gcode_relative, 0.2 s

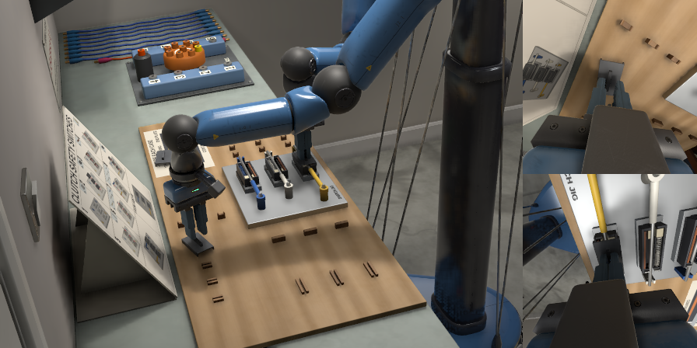R 334 27 76, 0 1 -100, 100 0 0, 5. L 632 214 54, 0 1 -100, -95 -32 0, 16. Base. Camera 754 1454 890, -19 -84 -50, -96 26 -8

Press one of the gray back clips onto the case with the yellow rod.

T1 G91 G1 X-0.1 Y0.1 Z2.6 A0.0 B0.0 C0.0 S0.0
